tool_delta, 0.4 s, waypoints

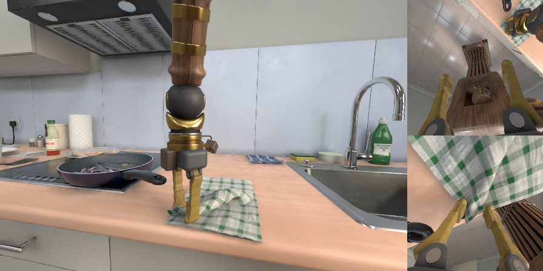R -34 172 310, 0 100 0, 56 0 -83, 36. L -145 -144 143, 0 100 0, 75 1 66, 100. Camera 1098, 0 9 100, 100 -1 0

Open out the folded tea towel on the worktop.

R500500494500501501500 L500501499500500500500
